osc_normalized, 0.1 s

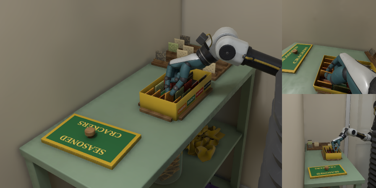R 438 -230 77, 24 50 -83, 92 -39 4, 0, tips 15 39 124, 16 54 125, 6 45 62, -10 43 56, -22 41 51. Base. Camera 186 629 589, 33 -80 -50, -93 -35 -5

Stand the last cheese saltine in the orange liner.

[-0.001, -0.004, -0.021, -0.007, 0.006, 0.001, 1.00, 0.000, 0.000, 0.000, 0.000, 0.000, 0.000, 0.000, 0.000, 0.000, 0.000, 0.000, 0.000, 0.000, 0.000, 0.000, 0.000, 0.000, 0.000]
